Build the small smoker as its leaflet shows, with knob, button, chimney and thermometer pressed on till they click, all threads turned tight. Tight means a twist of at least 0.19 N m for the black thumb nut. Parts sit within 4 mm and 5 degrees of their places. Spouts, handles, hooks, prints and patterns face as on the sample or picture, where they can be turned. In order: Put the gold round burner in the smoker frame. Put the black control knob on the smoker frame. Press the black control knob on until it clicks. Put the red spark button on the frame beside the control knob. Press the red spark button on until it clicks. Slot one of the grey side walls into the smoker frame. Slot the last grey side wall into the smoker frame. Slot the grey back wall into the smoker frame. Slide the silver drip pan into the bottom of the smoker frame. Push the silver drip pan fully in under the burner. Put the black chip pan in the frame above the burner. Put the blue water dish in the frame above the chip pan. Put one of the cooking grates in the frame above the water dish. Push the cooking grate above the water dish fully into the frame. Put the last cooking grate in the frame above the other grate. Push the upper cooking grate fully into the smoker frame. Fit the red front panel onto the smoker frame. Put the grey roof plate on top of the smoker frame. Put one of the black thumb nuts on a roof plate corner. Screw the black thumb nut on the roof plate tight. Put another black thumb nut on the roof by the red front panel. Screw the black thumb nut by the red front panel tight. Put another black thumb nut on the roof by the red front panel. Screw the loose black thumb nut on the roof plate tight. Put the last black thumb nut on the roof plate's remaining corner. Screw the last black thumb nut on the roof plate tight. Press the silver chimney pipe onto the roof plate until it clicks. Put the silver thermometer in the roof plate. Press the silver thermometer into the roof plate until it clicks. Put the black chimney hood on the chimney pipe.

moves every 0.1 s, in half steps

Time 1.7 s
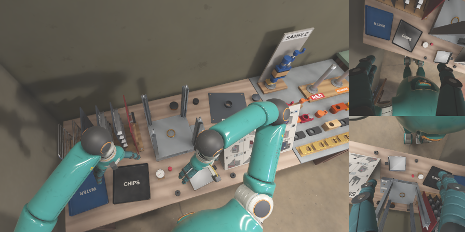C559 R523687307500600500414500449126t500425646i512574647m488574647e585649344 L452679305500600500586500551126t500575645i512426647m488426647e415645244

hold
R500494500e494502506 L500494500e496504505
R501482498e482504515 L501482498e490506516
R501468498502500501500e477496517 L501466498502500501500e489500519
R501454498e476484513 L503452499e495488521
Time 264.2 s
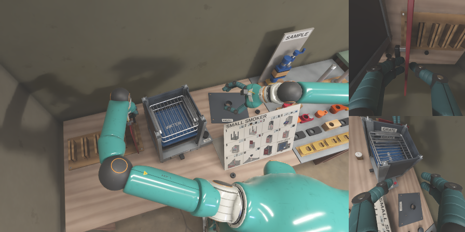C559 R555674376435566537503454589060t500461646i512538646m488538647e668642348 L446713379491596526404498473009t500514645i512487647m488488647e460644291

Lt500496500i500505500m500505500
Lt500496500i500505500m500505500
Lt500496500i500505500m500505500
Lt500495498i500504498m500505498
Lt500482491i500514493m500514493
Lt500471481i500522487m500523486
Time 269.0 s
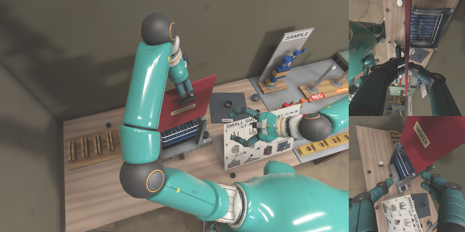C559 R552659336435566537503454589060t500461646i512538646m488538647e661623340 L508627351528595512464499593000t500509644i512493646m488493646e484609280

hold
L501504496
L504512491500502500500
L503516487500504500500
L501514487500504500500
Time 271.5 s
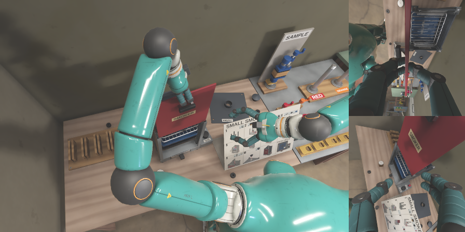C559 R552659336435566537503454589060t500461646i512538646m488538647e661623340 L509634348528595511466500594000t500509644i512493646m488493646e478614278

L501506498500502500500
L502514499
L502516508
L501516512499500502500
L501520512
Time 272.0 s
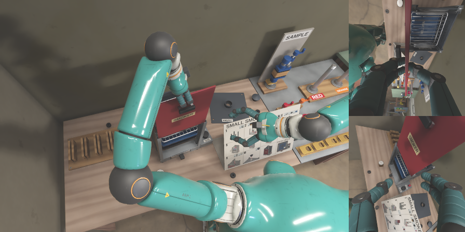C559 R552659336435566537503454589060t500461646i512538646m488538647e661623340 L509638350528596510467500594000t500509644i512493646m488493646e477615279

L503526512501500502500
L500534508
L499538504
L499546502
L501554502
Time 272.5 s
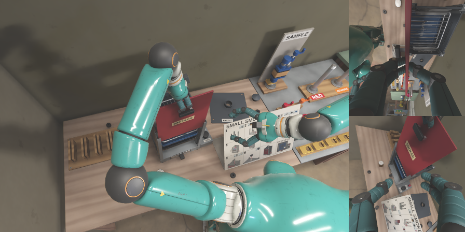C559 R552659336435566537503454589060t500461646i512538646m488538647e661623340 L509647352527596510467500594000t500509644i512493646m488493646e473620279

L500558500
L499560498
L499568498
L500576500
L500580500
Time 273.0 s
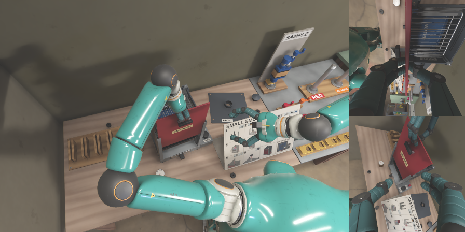C559 R552659336435566537503454589060t500461646i512538646m488538647e661623340 L510665352527596510467500594000t500509644i512493646m488493646e468627278

L499582498
L499582498
L500582500
L500578500
L500570500
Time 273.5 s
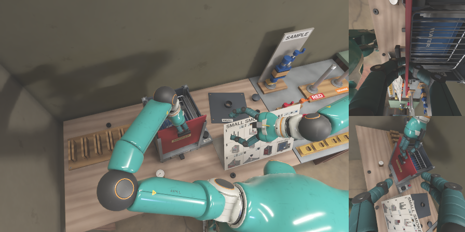C559 R552659336435566537503454589060t500461646i512538646m488538647e661623340 L510689352527596510467500594000t500509644i512493646m488493646e468627277

L499548498
L501530498
L500518500
L500514500
L500508500
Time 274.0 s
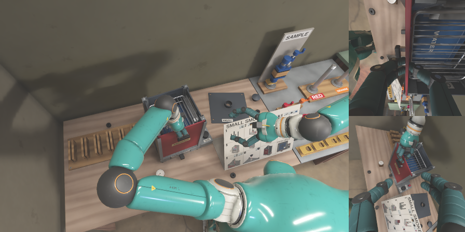C559 R552659336435566537503454589060t500461646i512538646m488538647e661623340 L510701352527596510467500594000t500509644i512493646m488493646e467628278

L500502500
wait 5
L500502500t500484492i500514493m500514493
Lt500499500i500501500m500501500
Lt500501500i500499500m500499500
Lt500502500i500497500m500497500
Lt500503499i500496499m500496499
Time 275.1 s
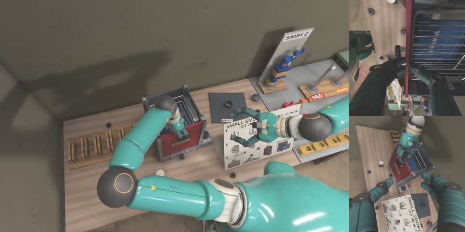C559 R553659336435566537503454589060t500461646i512538646m488538647e661623340 L510701352527596510467500594004t500512645i512490647m488491647e467628278

Lt500507500i500492500m500491500
Lt500507500
Lt500504501
hold
Li500499500
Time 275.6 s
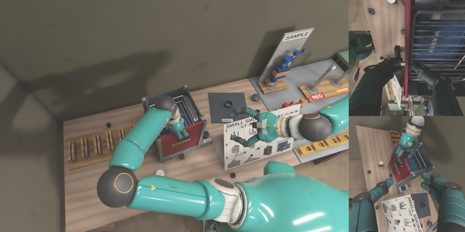C559 R552659336435566537503454589060t500461646i512538646m488538647e661623340 L510701352527596510467500594019t500519645i512483647m488483647e467628278

L500490500
L500476500
L500456500
L502438499t500501500
L500426500
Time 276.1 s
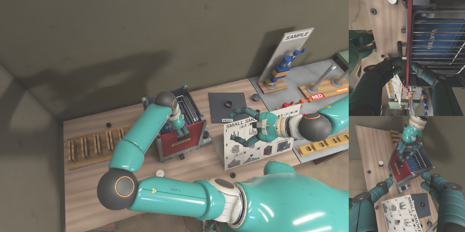C559 R552659336435566537503454589060t500461646i512538646m488538647e661623340 L510695352527596510467499594019t500519646i512482647m488482647e468627277

L500420500
L500430500
L500450500
L500470500
L500486500
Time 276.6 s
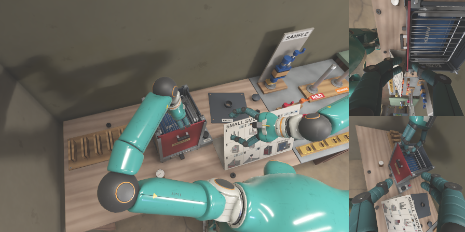C559 R552659336435566537503454589060t500461646i512538646m488538647e661623340 L510677352527596510467499594020t500519646i512482647m488482647e468626276

L500494500
hold
hold
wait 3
B500500503
B501501511
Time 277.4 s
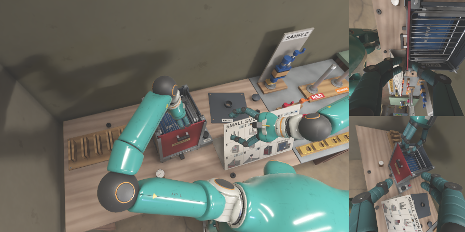C559 R552659336434566536503454589060t500461646i512538646m488538647e660623341 L509676352527596510467500594020t500519646i512482647m488482647e468626276

B501503523
B502504536
B503505548
B503505557
B503506565
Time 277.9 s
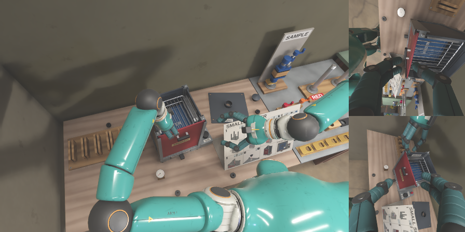C559 R541659330430566527490454588060t500461646i512538646m488538647e647623350 L496676340525596514454500589020t500519646i512482647m488482647e466626258

B503507571
B504508576
B504508578
B504508578
B504507576
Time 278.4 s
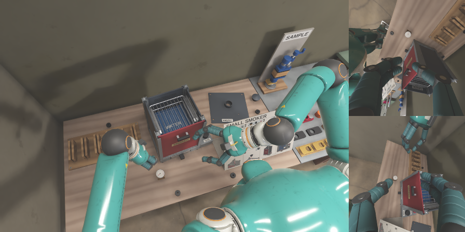C559 R521659314425566506466454582060t500461646i512538646m488538647e618623363 L475676311521596520431500572020t500519646i512482647m488482647e469626225

B503507572
B503506566
B503506558
B503505548
B502504538
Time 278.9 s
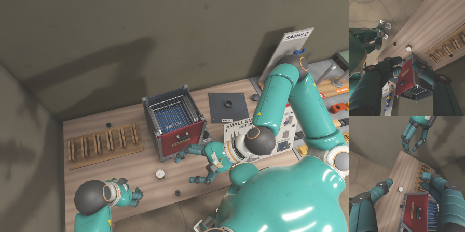C559 R508659297426566489448454572060t500461646i512538646m488538647e591623368 L465676284515596525416499554020t500519646i512482647m488482647e479626198

B501502526
B500501513
hold
hold
hold
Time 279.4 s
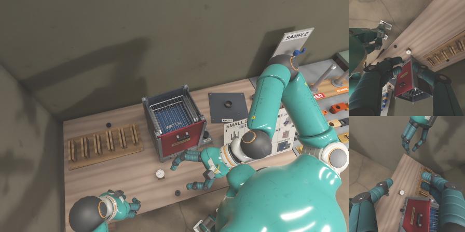C559 R507659293427566485445454570060t500461646i512538646m488538647e586623368 L464676278514596525413499550020t500519646i512482647m488482647e482626193

hold
hold
R500502500e494510504 L500504500
R497516505498500499500e465558517 L498518504498500499500e508494511
R495530506e435602525 L497530505496500498500e520490518
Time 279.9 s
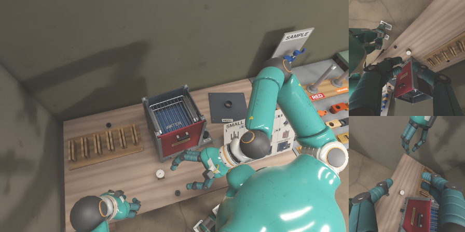C559 R506661294427567485444455570060t500461646i512538646m488538647e583628369 L464679278515596524413501550020t500519646i512482647m488482647e482626194

R496532505e427612518 L498530504e530492516
R502512496502500501500e440582500 L501510498504500502500e536492504
R507496490504500502500e464544492 L503494493e529490496
Re486514493
hold
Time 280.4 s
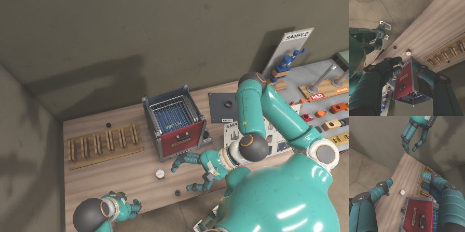C559 R507663293427566485445454569060t500461646i512538646m488538647e570646370 L464681277514596525413499550020t500519646i512482647m488482647e489624196

R498502504500500500500 L498502504
hold
hold
hold
hold
L500502500
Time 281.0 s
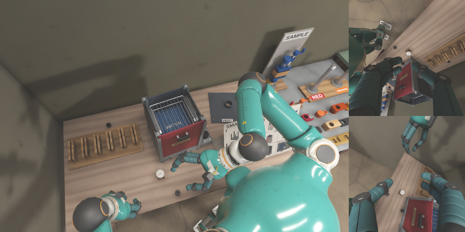C559 R507664293427566485445454569060t500461646i512538646m488538647e570646370 L464681278514596525413500550020t500519646i512482647m488482647e488624196

hold
R504502506t500496500i500504500m500504500
R513506524
R526512548
R540516570499500502500
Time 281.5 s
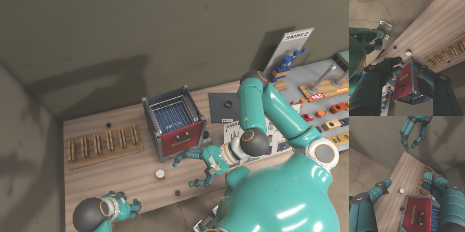C559 R509665298427566485445454569066t500458646i512541646m488541647e574649375 L464681277514596525413500550020t500519646i512482647m488482647e488624196

R548518585499498502500
R554520592
R556522591
R556522591500500496500
R555522588499502493500
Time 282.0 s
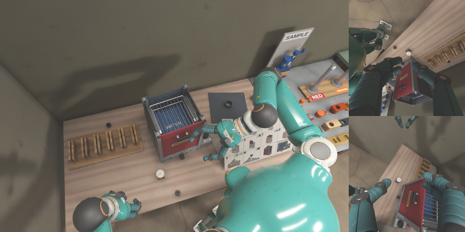C559 R524670322427566484444455569067t500457646i512541646m488542647e599662391 L464681278514596525413500550020t500519646i512482647m488482647e489624196

R554526587500504487500
R554530587500504482500
R554532587500504482500
R554534587500504482500
R552538587500504482500
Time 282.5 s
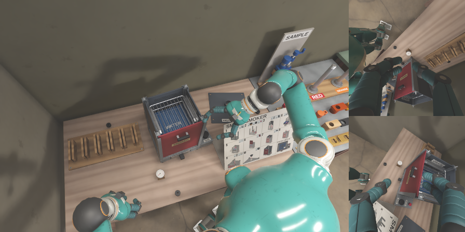C559 R539678346436575486441463571067t500457646i512541646m488542647e627671396 L464681278514596525413500550020t500519646i512482647m488482647e488624196

R551542584500504482500
R551546584500506480500
R550550581502506481500
R546552580502506481500
R546556580502506481500
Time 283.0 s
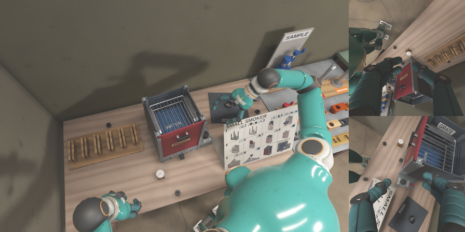C559 R553692369449585488438473574067t500457646i512541646m488542647e647676392 L464681278514596525413500550020t500519646i512482647m488482647e488624196

R545558579500506482500
R543560578501506483500
R541564577502508481500
R540566574503508479500
R538568573502508481500
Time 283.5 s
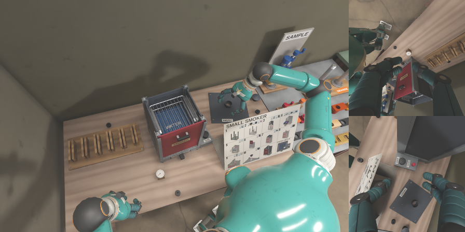C559 R564707387462592491439483577067t500457646i512541646m488542647e657678389 L464681278514596525413500550020t500519646i512482647m488482647e488624196

R536570573502506481500
R537572571504506482500
R535572570504508482500
R534574569504508482500
R532576568504508482500
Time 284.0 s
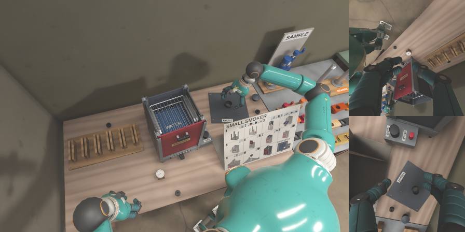C559 R576728408480598495442492581067t500457646i512541646m488542647e658683388 L464681278514596525413500550020t500519646i512482647m488482647e488624196

R530578567505508480500
R530578567505508480500
R528578567504508482500
R527580564503506484500
R526580561503506488500
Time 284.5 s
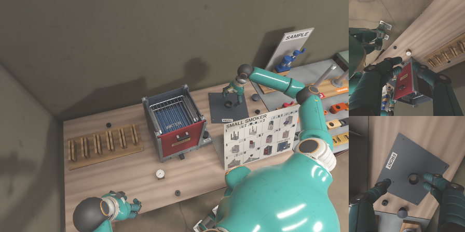C559 R585750426497600498447500584067t500457646i512541646m488542647e651691389 L464681278514596525413500550020t500519646i512482647m488482647e488624196

R523570555504504491500
R519554540
R510532525
R506516512
R500506504
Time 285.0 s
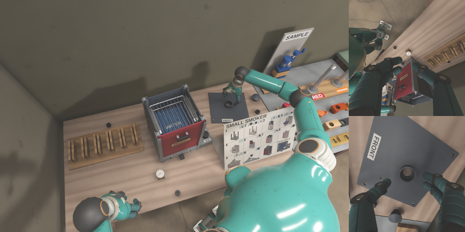C559 R590762435501600500448501585067t500457646i512541646m488542647e647696390 L464681278514596525413500550020t500519646i512482647m488482647e489624196

hold
R500500500 L500500500
hold
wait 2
Re500486504
Re501472507
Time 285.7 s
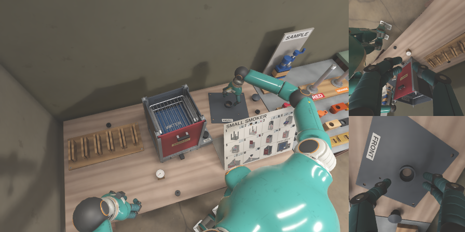C559 R589763435501600500448500585067t500457646i512541646m488542647e647695390 L464681278514596525413500550020t500519646i512482647m488482647e489624196

Re500464509
R498500499e498462508
Re496462509
Re495462506
Re492464507
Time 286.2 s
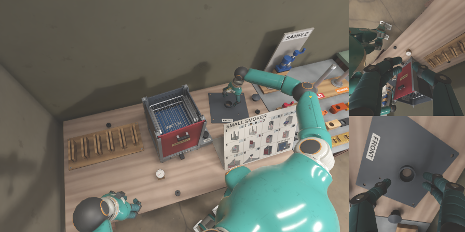C559 R589763436501600500448500585067t500457646i512541646m488542647e647685392 L464681278514596525413500550020t500519646i512482647m488482647e489624196

Re493464506
R501502498498502499500e490468506
Re489466504
Re492472503
hold
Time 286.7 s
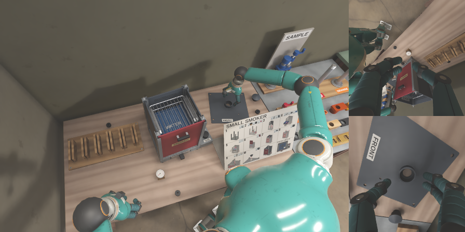C559 R589762436501600500448500586067t500457646i512541646m488542647e644676393 L464681278514596525413500550020t500519646i512482647m488482647e489624196

R503504499
hold
R500500500
hold
R500506500t500505500i500495500m500495500
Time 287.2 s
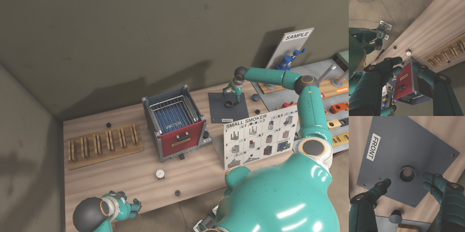C559 R589763436501600500448501586067t500458646i512541646m488541647e644676393 L464681278514596525413500550020t500519646i512482647m488482647e489624196

R502522501500498500500
R504534502t500502500i500499500m500499500
R504540502t500511498i500491499m500492499
R502538501t500504500i500497500m500497500
R500534500t500499500i500499500m500499500
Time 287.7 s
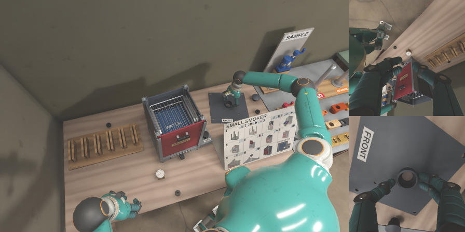C559 R590771436501600500448501585051t500466645i512534646m488534646e643681394 L464681278514596525413500550020t500519646i512482647m488482647e489624196

R500528500
Rt500497500i500502500
hold
Rt500502500i500498500m500498500
R500500500t500511500i500489500m500489500
Rt500512500i500488500m500488500
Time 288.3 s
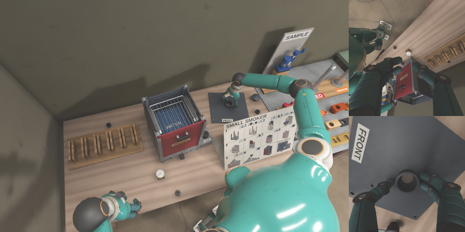C559 R590774436501600500447501585050t500466645i512533646m488533647e642683394 L464681278514596525413500550020t500519646i512482647m488482647e489624196

Rt500506499i500496499m500495499
Rt500518494i500488496m500487496
Rt500531487i500478492m500477492
Rt500534485i500474492m500473491
Rt500535484i500472491m500472490
hold
Rt500534485
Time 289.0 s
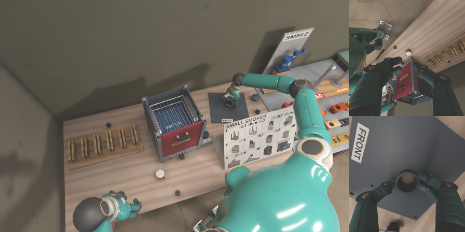C559 R590774436501600500447501585040t500471645i512529646m488529646e642683394 L464681278514596525413500550020t500519646i512482647m488482647e489624196

hold
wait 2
R500480500 L494500517507504494500
R500458500 L488498539512508488500
R499440502e512462499 L482498556518510482500
R496430498 L479498568521512479500
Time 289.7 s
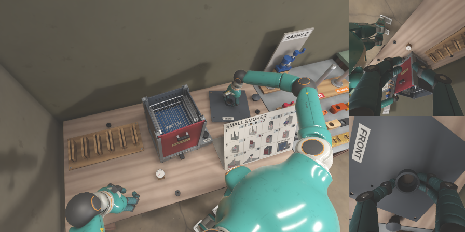C559 R590767436501600500448500585040t500471645i512529646m488528646e643679393 L462681285523592532416502554020t500519646i512482647m488482647e480629199

R494416490500496500500 L478498574524514478500
R489404481500492500500 L477500571525512476500
R486398478500492500500 L477498571526510477500e409640552
R483394476500492500500 L478498574526510477500
R478394476498490499500 L480498575526512479500
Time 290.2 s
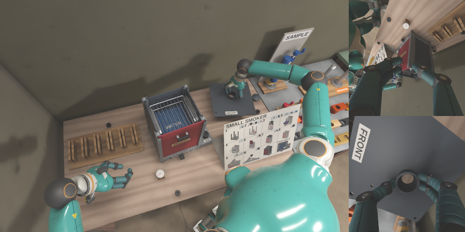C559 R587742432501600501443499582040t500471645i512529646m488528646e648667392 L456679305545576547424506564020t500519646i512482647m488482647e456660212

R476396475498490499500 L480502575526512479500
R471398473498490499500e490460498 L480500575527510480500
R467398471500492500500e483458499 L481498573527510480500
R462402469500492500500 L479498572529508481500
R455404470499490502500 L480498570528508482500
